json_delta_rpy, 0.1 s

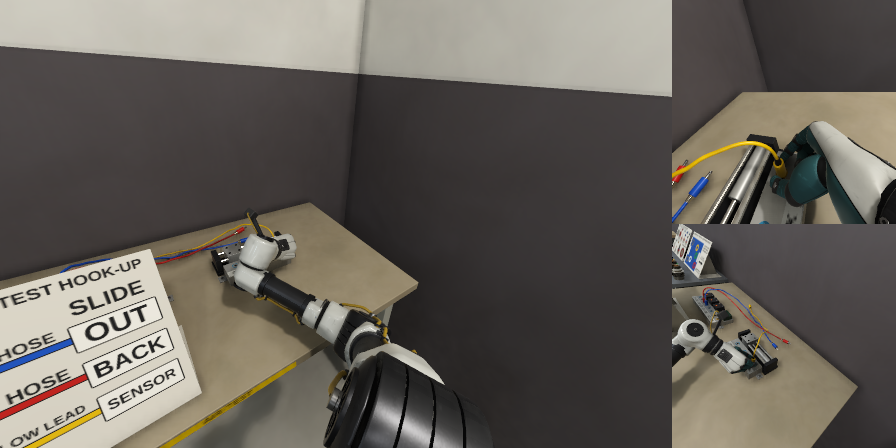R 474 -640 56, 62 -35 -70, -51 -86 -1, 13, tips 16 27 124, 15 66 125, 7 44 67, -10 42 60, -22 40 55. Base. Head -67 29. Camera 62 -89 562, 30 -80 -52, -92 -38 6

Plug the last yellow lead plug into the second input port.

{"arm": {"position": {"x": -1.6, "y": 0.8, "z": 0.4}, "ring": {"ring_x": 0.0, "ring_y": 0.3, "ring_z": 0.9}, "little": {"little_x": 0.1, "little_y": 0.6, "little_z": 1.4}}}
